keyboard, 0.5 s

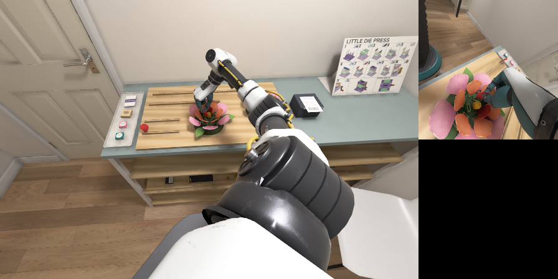R -23 568 602, 1 100 0, -92 1 -40, 0, tips 15 41 124, 16 54 125, 7 45 63, -10 43 56, -22 42 51. Base. Head -53 53. Camera 691, 0 80 60, 100 0 0

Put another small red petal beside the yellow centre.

> a2 f4 s1 q1 l1
